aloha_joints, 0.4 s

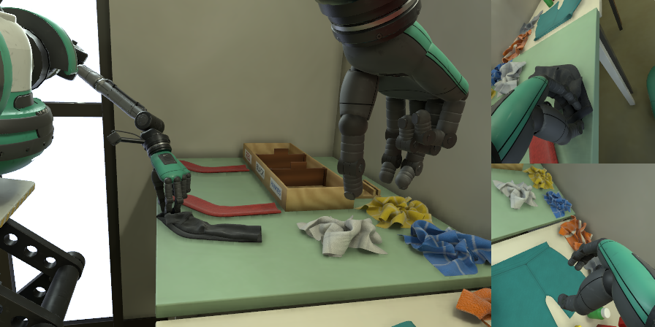R joints -4 103 23 101 112 -61 -12, 503 -380 278, -1 1 -100, 89 45 0, 49, tips 15 15 125, 23 79 126, 6 79 126, -10 40 66, -22 39 59. L joints 51 94 -74 133 96 -28 -39, 332 215 17, 3 -7 -100, -44 89 -7, 16, tips 15 -31 124, 23 -62 125, 6 -62 125, -10 -40 66, -21 -39 60. Torso joints 219. Base. Camera 312 -685 377, 22 94 -26, 98 -21 4
[0.884, 1.634, -1.299, 2.322, 1.674, -0.489, -0.679, 0.16, 0.015, -0.031, 0.124, 0.023, -0.062, 0.125, 0.006, -0.062, 0.125, -0.010, -0.040, 0.066, -0.021, -0.039, 0.060, -0.063, 1.801, 0.397, 1.763, 1.961, -1.064, -0.210, 0.51, 0.015, 0.015, 0.125, 0.023, 0.079, 0.126, 0.006, 0.079, 0.126, -0.010, 0.040, 0.066, -0.022, 0.039, 0.059, 0.219, 0.000, 0.000, 0.000]

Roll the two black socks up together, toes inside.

[0.884, 1.615, -1.295, 2.319, 1.641, -0.495, -0.644, 0.02, 0.016, -0.043, 0.121, 0.023, -0.055, 0.124, 0.006, -0.054, 0.123, -0.010, -0.040, 0.065, -0.021, -0.039, 0.059, -0.064, 1.803, 0.398, 1.762, 1.962, -1.064, -0.210, 0.51, 0.015, 0.015, 0.125, 0.023, 0.079, 0.125, 0.006, 0.079, 0.125, -0.010, 0.040, 0.066, -0.021, 0.038, 0.059, 0.219, 0.000, 0.000, 0.000]
